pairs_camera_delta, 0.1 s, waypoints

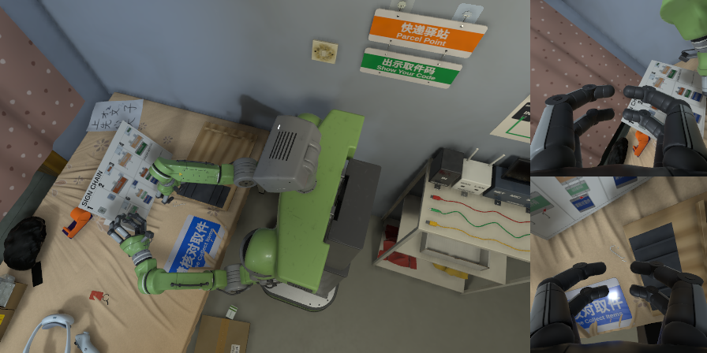R -401 71 1413, -11 39 92, 62 -69 37, 29, tips 18 -23 131, 18 23 131, -18 23 130, -18 -22 130. L -491 136 1118, -52 -81 29, 49 0 87, 10, tips 18 13 130, 18 -13 130, -18 -13 130, -18 14 131. Base. Camera 1416, -7 -42 -90

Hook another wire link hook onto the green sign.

R: position x=-14 y=+12 z=+16 rotation rx=+1.2 ry=-7.4 rz=-20.6 grip=-1 thumb thumb_x=+0 thumb_y=+1 thumb_z=+0 index index_x=+0 index_y=+0 index_z=+0 middle middle_x=+0 middle_y=+0 middle_z=+0 ring ring_x=+0 ring_y=+0 ring_z=+0 | L: position x=+1 y=+3 z=+2 rotation rx=-2.7 ry=-2.1 rz=+3.8 grip=+1 thumb thumb_x=+0 thumb_y=+1 thumb_z=+0 index index_x=+0 index_y=-1 index_z=+0 middle middle_x=+0 middle_y=+0 middle_z=+0 ring ring_x=+0 ring_y=+0 ring_z=+0 | base forward=+0 left=+0 turn_left=+0.0
